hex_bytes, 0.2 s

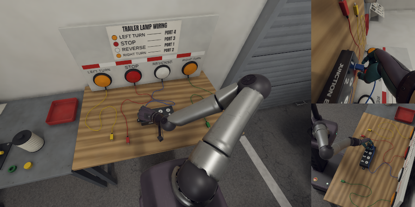R -63 686 469, -5 63 78, -100 -8 1, 18, tips 14 24 124, 15 70 125, 7 45 67, -10 43 60, -22 41 54. Base. Camera 758, 0 79 62, 100 0 0

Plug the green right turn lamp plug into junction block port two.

800800800800800800D038008008007FE7F280B8007FE82C8017E282780B7EF82C800800800
